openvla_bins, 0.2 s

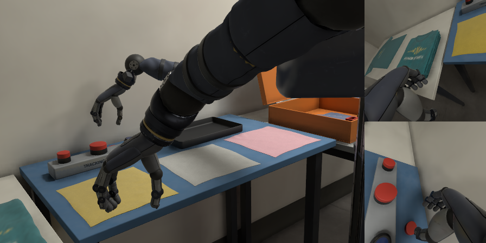R -258 1 1290, 3 96 26, -100 4 -4, 50, tips 15 16 124, 21 80 125, 4 82 125, -13 84 121, -27 85 109. L -84 138 644, 6 96 27, 98 0 -22, 57, tips 15 -10 124, 21 -83 126, 4 -83 125, -13 -83 122, -28 -85 109. Base. Camera 441, -6 -96 -26

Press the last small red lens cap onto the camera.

131 141 142 128 121 126 150 128 128 128 128 128 128 128 128 128 128 128 128 128 128 128 128 128 128 128 128 128 152 128 128 128 128 128 128 128 128 128 128 128 128 128 128 128 128 128 128
